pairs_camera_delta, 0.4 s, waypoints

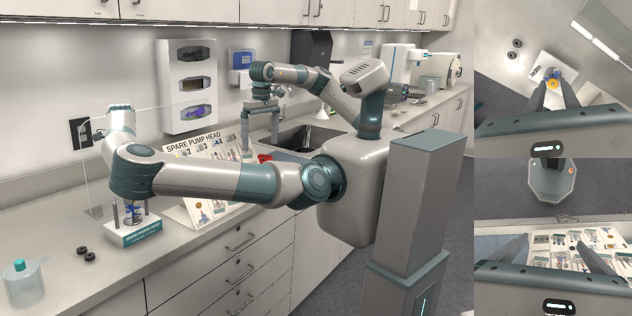R 85 -52 1276, 0 94 34, -79 20 -57, 128. L -335 123 1091, 0 94 33, 1 -33 94, 38. Base. Camera 615, 0 -94 -34

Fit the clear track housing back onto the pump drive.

R: position x=+0 y=+0 z=+0 | L: position x=-17 y=-47 z=-47 rotation rx=+0.0 ry=-11.5 rz=-4.2 | base forward=+0 left=+0 turn_left=+0.0
